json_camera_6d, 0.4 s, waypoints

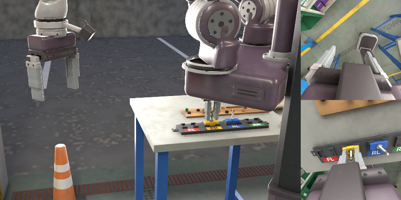R 239 63 1394, -2 94 34, 97 -6 22, 24. L -211 -25 803, -1 94 33, 53 -27 80, 94. Base. Camera 562, 1 -94 -33
{"right": {"position": [0.239, 0.063, 1.394], "rotation": [-0.225, -0.335, 0.915, 0.974, -0.062, 0.217], "gripper": 0.024}, "left": {"position": [-0.211, -0.025, 0.803], "rotation": [-0.846, -0.184, 0.501, 0.533, -0.271, 0.801], "gripper": 0.094}, "base": [0.000, 0.000, 0.000]}

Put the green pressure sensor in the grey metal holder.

{"right": {"position": [0.240, -0.002, 1.411], "rotation": [-0.225, -0.334, 0.915, 0.974, -0.061, 0.217], "gripper": 0.024}, "left": {"position": [-0.211, -0.025, 0.803], "rotation": [-0.846, -0.185, 0.501, 0.533, -0.270, 0.801], "gripper": 0.094}, "base": [0.000, 0.000, 0.000]}
